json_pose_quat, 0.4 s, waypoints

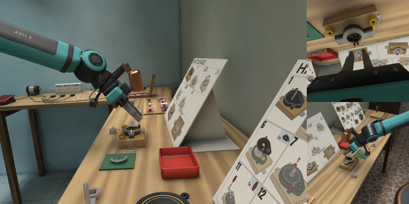R 556 412 89, 61 17 -77, -26 96 0, 25. Camera 776 -276 284, -23 95 -20, 97 22 -5
{"arm": {"position": [0.556, 0.412, 0.089], "rotation": [0.335, -0.125, 0.933, 0.047], "gripper": 0.025}}

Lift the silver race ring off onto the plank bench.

{"arm": {"position": [0.556, 0.412, 0.066], "rotation": [0.335, -0.126, 0.933, 0.047]}}
